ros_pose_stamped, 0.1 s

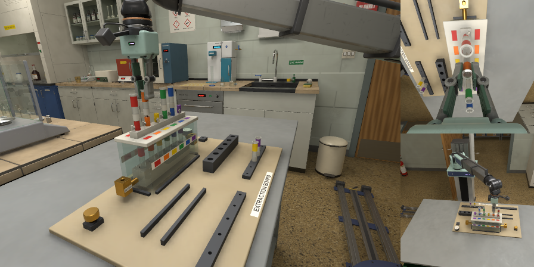R 822 476 1121, 2 0 -100, 100 0 2, 14. Base. Camera 457 888 1193, 44 -84 -32, -89 -45 -3
pose: {position: {x: 0.8223, y: 0.4764, z: 1.1210}, orientation: {x: 0.705, y: 0.709, z: 0.007, w: 0.010}}
gripper: {position: 0.0144}
base: {forward: 0.0000, left: 0.0000, turn_left: 0.000}

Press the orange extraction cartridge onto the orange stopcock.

pose: {position: {x: 0.8230, y: 0.4778, z: 1.1025}, orientation: {x: 0.705, y: 0.709, z: 0.004, w: 0.008}}
gripper: {position: 0.0000}
base: {forward: 0.0000, left: -0.0002, turn_left: 0.000}
